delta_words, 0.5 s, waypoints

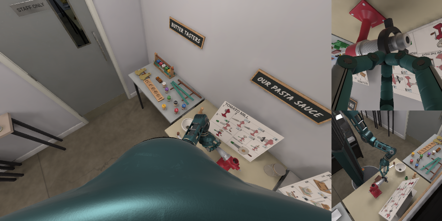R 323 821 212, 66 73 -17, 44 -19 88, 3, tips 0 -12 151, 5 3 149, -10 6 152. Base. Camera 990, 0 86 51, 100 0 0

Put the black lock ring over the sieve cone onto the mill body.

R right 44 near 56 tipright 1 open 2t498522486i495494496m523477478 B500500500
